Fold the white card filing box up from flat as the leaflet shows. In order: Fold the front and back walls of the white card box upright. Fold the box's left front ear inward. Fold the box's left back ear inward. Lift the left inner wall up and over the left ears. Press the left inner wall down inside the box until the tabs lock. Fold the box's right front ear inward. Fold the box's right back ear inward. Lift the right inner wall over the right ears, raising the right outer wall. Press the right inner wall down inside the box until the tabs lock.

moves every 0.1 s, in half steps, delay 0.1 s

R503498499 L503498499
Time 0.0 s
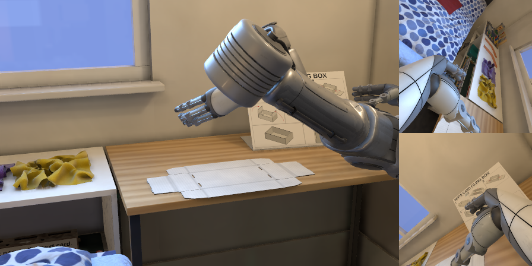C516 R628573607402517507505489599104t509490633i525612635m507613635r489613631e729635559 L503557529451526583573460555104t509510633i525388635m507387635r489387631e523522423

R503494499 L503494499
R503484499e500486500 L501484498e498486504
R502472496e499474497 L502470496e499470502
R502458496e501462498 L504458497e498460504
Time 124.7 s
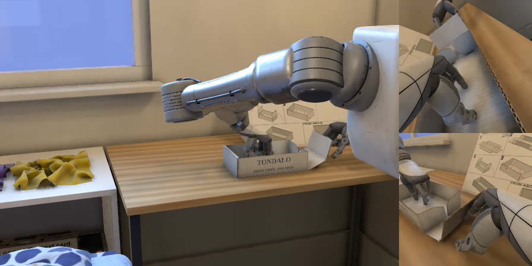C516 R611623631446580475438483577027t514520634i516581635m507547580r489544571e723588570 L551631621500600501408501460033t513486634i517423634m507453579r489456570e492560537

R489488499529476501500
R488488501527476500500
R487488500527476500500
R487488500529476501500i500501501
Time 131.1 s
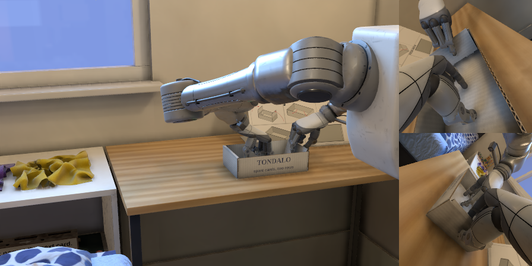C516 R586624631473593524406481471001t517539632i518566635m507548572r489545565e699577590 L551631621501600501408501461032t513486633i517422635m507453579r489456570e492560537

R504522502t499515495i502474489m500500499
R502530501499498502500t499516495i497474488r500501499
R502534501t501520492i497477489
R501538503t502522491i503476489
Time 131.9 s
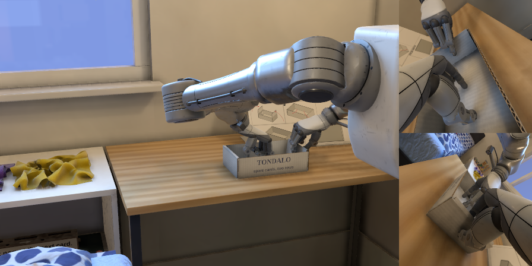C516 R585625631469592524408477469000t517539632i517562633m507550569r489545563e700579589 L551631621500600501408501461033t513486634i517422635m507453579r489456570e493561537

R492544498501502489500t503527489i505475488m500498501
R492544498502504487500t503527488i504475487r500501499
R492542498500504487500t503529488i505475487m500498501
R492542498500504487500t503530487i505476487
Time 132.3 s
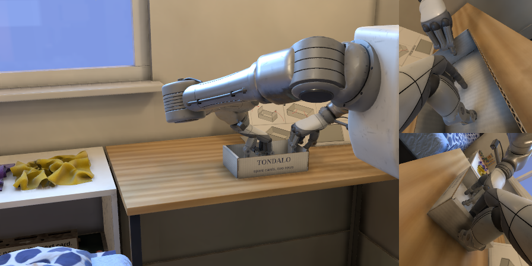C516 R585626631477594527405485472000t517539632i518558632m507550567r489546562e698578590 L552631621500600501408501461033t513487634i517422635m507453579r489456570e493561537

R492542498503504486500t503531486i505475486m500499502r500500499
R492542498503506486500t503532485
R492542498503506486500t504533484i506474485m500500503
R494544499503504486500t504534484i505474485m500500503
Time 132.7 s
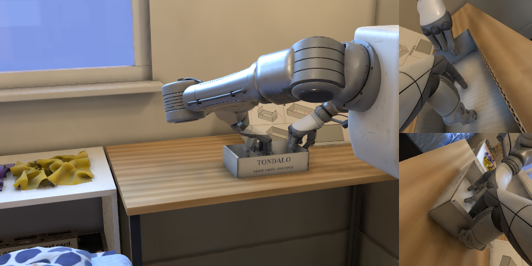C516 R585626631488595530403496475000t517538632i518557632m507549565r489546561e695577591 L551631621500600501408501461033t513487634i517422635m507453579r489456570e493561537

R494544499502504483500t504534483
R494544499502504483500t504535483
R492544498501504485500t504535483i505476486m500500502
R495544497500504487500t504536483
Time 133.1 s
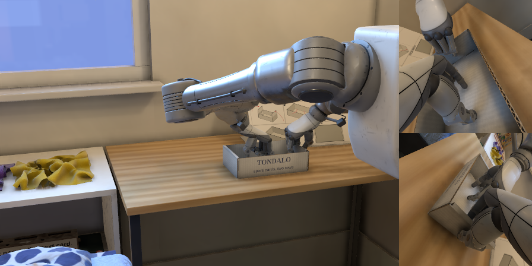C516 R584627630501594534403509479000t516535633i519554630m507549565r489546561e689576593 L551631621500600501408501461033t513486634i517421635m507453579r489456570e493561537

R496542498500502491500t504537483i504478488r500501499
Rt504538482i504480489
Rt505538482
Rt505538482
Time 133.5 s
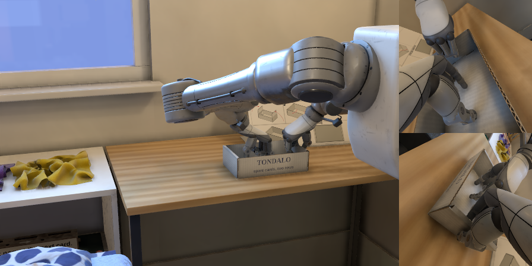C516 R584628630506594535403513481001t516534633i519552629m507550565r489547560e687576593 L551631621500600501408501461033t513486634i517421635m507453579r489456570e493561537

Rt505539482
R500538500t505539482
R500540500t505539482
R501540498t505539482
R501542498t505539482
Rt505539482
Rt505539482
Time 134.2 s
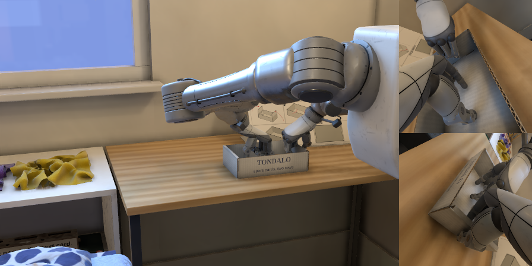C516 R584629630506593535403513481001t516533633i520551629m507550565r489547560e687577593 L551631621500600501408501461033t513486634i517421635m507453579r489456570e493561537

Rt505540482
Rt505540482
R504536500t504538483i503483491
R508534502494496513500t504535485i503486493
R513532502491494522500t504533486i502488494
R518530504489492526500t504533487i502489495
